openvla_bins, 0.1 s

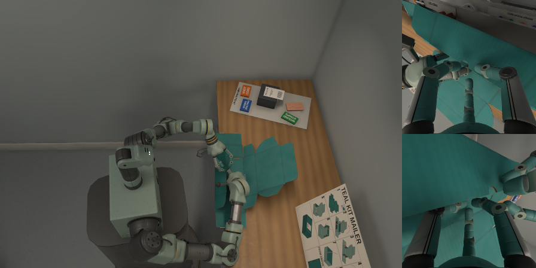R 173 218 1654, 1 -11 99, 34 -93 -10, 11, tips 0 -13 145, 12 7 147, -12 7 147. L 121 166 1635, 42 84 34, -49 -10 86, 32, tips 0 21 144, 22 -13 147, -22 -13 147. Base. Camera 2356, 0 -57 -82

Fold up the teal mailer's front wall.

128 128 128 128 128 128 54 128 128 128 128 128 128 128 128 128 128 129 130 128 128 128 68 128 129 128 128 128 128 128 128 128 128 128 128
